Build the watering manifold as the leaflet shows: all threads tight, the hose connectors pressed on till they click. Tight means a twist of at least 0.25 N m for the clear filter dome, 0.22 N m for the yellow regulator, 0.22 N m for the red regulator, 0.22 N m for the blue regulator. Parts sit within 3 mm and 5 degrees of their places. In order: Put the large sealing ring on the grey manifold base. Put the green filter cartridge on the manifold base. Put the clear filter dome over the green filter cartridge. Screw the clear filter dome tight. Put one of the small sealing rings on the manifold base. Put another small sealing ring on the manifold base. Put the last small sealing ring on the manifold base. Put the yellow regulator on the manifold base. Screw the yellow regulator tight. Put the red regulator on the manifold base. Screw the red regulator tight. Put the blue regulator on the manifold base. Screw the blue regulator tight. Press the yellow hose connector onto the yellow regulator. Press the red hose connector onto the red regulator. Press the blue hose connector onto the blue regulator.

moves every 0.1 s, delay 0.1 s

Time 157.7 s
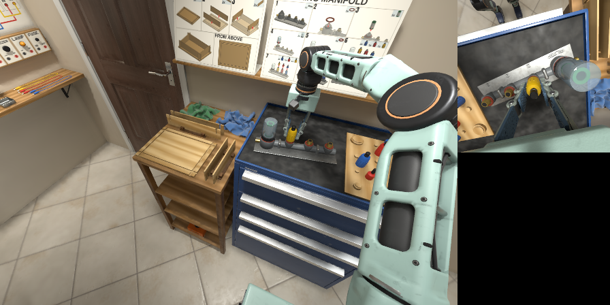C546 R562624397500600501425500566032e570541310

R501502499499555500500
R501502499500555500500e492495500
R501502499500556499500
R501502499499555500500
R501502499500555500500e492497501
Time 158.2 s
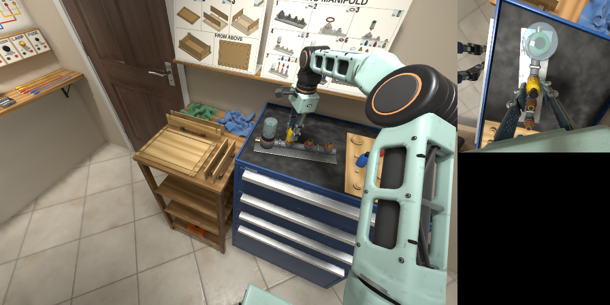C546 R562624397500600501508499600032e564538310

R501502499500553499500
R501502499499540499500
R501502499500526499500
R501502499500520499500
R501502499499519500500
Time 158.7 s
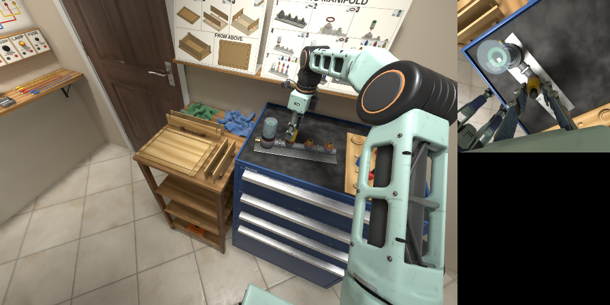C546 R562624397500600501571499571032e561537311

R501502499500519500500
R501502499500519499500
R501502499499519500500
R501502499499518500500
R501502499500518499500
